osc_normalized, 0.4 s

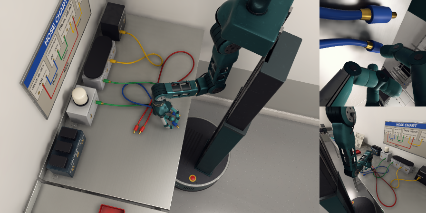R 160 175 25, -63 10 -77, -76 13 64, 32, tips 0 30 106, 19 11 152, -19 11 152. Base. Camera 5 755 1440, 16 -40 -90, -88 -47 5

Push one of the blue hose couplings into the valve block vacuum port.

[0.069, -0.071, 0.130, 0.000, 0.000, 0.000, 0.57, 0.000, 0.000, 0.000, 0.000, 0.000, 0.000, 0.000, 0.000, 0.000, 0.000, 0.000, 0.000]
